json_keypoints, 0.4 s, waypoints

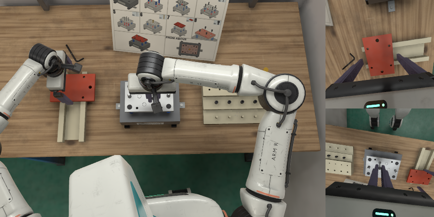R 442 -52 210, 0 0 -100, 10 100 0, 11. L 572 255 65, 0 0 -100, -100 10 0, 128. Base. Camera 178 -46 1104, 25 -3 -97, -12 -99 1
{"right": {"points": [441.4, -51.8, 330.0, 440.3, -67.2, 210.0, 443.4, -36.3, 210.1]}, "left": {"points": [572.0, 255.6, 184.5, 498.9, 262.4, 64.3, 646.1, 248.3, 64.8]}, "base": [0.0, 0.0, 0.000]}

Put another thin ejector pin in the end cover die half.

{"right": {"points": [440.5, -51.9, 297.3, 439.5, -66.1, 177.2, 442.4, -37.3, 177.3]}, "left": {"points": [572.1, 255.6, 184.5, 498.9, 262.4, 64.2, 646.1, 248.3, 64.8]}}
